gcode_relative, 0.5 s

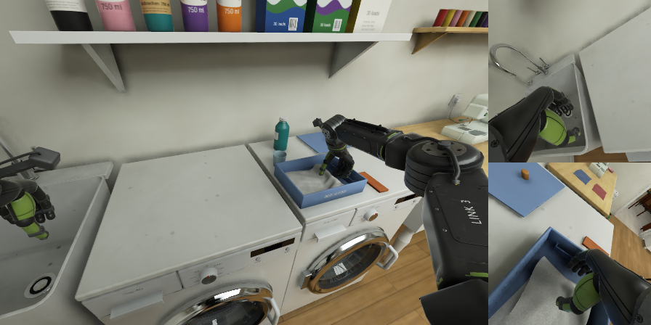R 579 -538 889, 6 20 -98, 1 -98 -20, 60, tips 15 8 124, 21 84 125, 4 84 125, -13 82 122, -28 86 110. L 467 281 1025, -1 0 -100, -95 -30 1, 37, tips 15 -21 124, 21 -73 125, 4 -74 125, -12 -74 122, -28 -76 109. Base. Camera 107 -28 1339, 79 -25 -55, -31 -95 0

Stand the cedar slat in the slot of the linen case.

T1 G91 G1 X-17.9 Y8.9 Z66.2 A-0.5 B0.1 C2.4 S60.8
T2 G91 G1 X12.7 Y-49.4 Z7.7 A-6.3 B11.2 C1.5 S38.0
T2 M100 (thumb) -0.1 1.3 -0.2
